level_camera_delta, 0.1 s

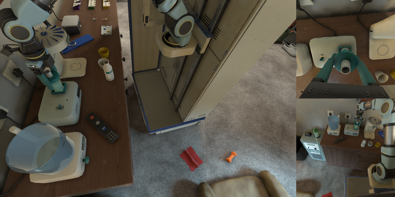R -378 489 388, -8 100 0, 1 0 100, 59. Camera 627, 4 84 54, 100 -5 0

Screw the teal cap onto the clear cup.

R500511500500500495490
